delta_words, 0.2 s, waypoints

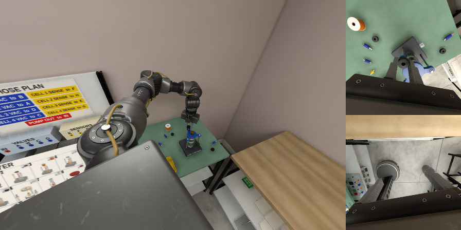R 571 314 -269, 0 100 0, 56 0 -83, 110. L 113 598 565, 0 100 0, 88 0 -48, 26. Head 56 41. Camera 1634, 0 65 76, 100 0 0

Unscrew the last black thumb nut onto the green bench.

R right 0 tipaway 0 L up 1 near 1 tipaway 0 close 26 E496500
